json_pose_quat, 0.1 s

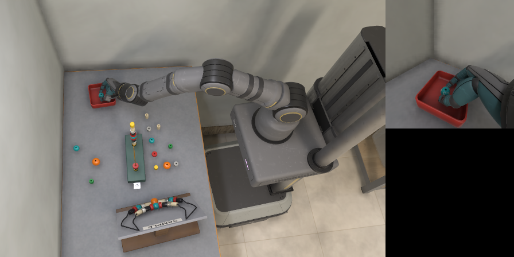R 621 -265 776, 59 0 -81, 0 -100 0, 13, tips 13 21 105, 13 54 106, 5 38 52. Base. Camera 570 431 1959, -19 -38 -90, -97 22 11
{"arm": {"position": [0.621, -0.265, 0.776], "rotation": [0.000, -0.951, 0.000, -0.309], "gripper": 0.013, "thumb": [0.013, 0.021, 0.105], "index": [0.013, 0.054, 0.106], "middle": [0.005, 0.038, 0.052]}, "base": [0.000, 0.000, 0.000]}

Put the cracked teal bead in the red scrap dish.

{"arm": {"position": [0.621, -0.265, 0.796], "gripper": 0.026, "thumb": [0.012, 0.013, 0.105], "index": [0.013, 0.065, 0.105], "middle": [0.005, 0.037, 0.058]}}
